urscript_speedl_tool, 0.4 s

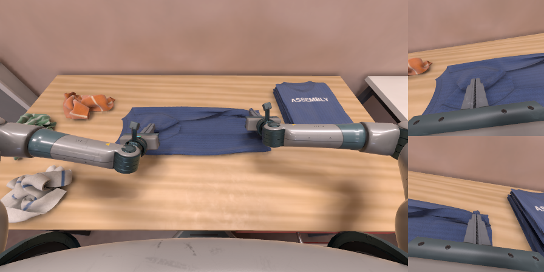R 234 591 542, -1 52 86, 100 0 1, 2. L -232 579 451, 0 50 86, 100 0 1, 3. Base. Head 0 55. Camera 1428, 0 82 57, 100 0 0

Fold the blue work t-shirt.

speedl(in_tool([-0.004, 0.002, 0.009, 0.00, 0.02, 0.00]), a=5) # right
rq_move(171) # right
speedl(in_tool([-0.028, -0.001, -0.015, 0.01, 0.02, 0.02]), a=5) # left
rq_move(170) # left
set_base([0.000, 0.000, 0.000])
set_head([0.00, 0.00])
